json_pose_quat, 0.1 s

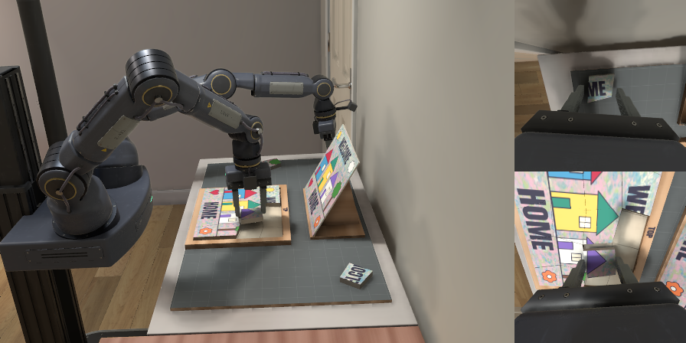R 470 -87 57, -1 0 -100, 99 15 -1, 56. L 728 302 48, 15 -2 -99, -16 -99 0, 60. Base. Camera 535 -1330 697, -3 92 -39, 100 1 -6
{"right": {"position": [0.470, -0.087, 0.057], "rotation": [0.002, -0.653, -0.757, 0.002], "gripper": 0.056}, "left": {"position": [0.728, 0.302, 0.048], "rotation": [0.005, 0.994, -0.078, 0.074], "gripper": 0.060}, "base": [0.000, 0.000, 0.000]}

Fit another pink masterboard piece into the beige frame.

{"right": {"position": [0.470, -0.084, 0.054], "rotation": [0.001, -0.650, -0.760, -0.002], "gripper": 0.054}}
